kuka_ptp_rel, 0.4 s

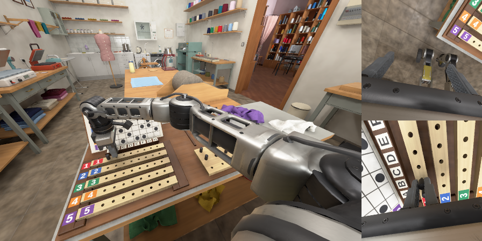R joints 85 7 -87 55 -95 88 -27, 553 -34 56, 0 0 -100, -97 26 0, 12. L joints -29 129 39 127 120 -74 55, 333 228 183, 0 0 -100, 0 -100 0, 110. Torso joints 346. Base. Head -36 33. Camera 112 -52 439, 68 -49 -55, -59 -81 0

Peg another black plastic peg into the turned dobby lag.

R: PTP_REL {A1 -1.60, A2 -0.23, A3 -0.71, A4 -0.71, A5 -0.71, A6 -1.65, A7 -0.36}
R: GRIP(0.2)
L: PTP_REL {A1 -0.16, A2 0.13, A3 0.03, A4 -0.21, A5 0.06, A6 0.01, A7 -0.11}
